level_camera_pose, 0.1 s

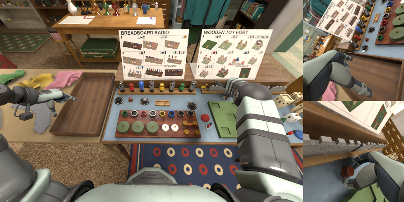R 513 618 493, 0 100 0, 87 0 49, 37, tips 12 15 104, 20 64 105, 5 64 105, -9 34 55. L -380 422 282, 0 100 0, -52 0 -86, 61, tips 12 11 103, 13 -89 104, 5 -36 62, -9 -34 55. Base. Camera 1398, 0 80 59, 100 0 0
R628655373500600500587500549037t500500500i500500500m500500500r500500500 L405606321500600500448500414061t500500500i500500500m500500500r500500500 B500500500

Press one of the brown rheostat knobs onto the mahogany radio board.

R628655373501600500588500548023t501508500i500491500m501492500r500501499 Li500499500
